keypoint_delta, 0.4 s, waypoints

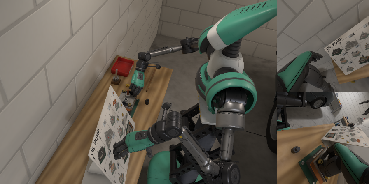R 88 1048 1151, -30 95 -1, 8 1 -100, 6, tips 12 32 123, 15 62 125, 6 44 72, -10 40 63, -22 40 57. L 68 790 553, 0 100 0, 100 0 -9, 96, tips 15 12 123, 21 -106 124, 4 -106 125, -13 -107 122, -28 -104 102. Base. Camera 1132, 7 67 74, 99 -11 0

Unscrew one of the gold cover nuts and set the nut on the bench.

R497500484521501536492501532t504496502i500498501m500500503r500500503l501499503 L500500501500500499500500499 B500500500
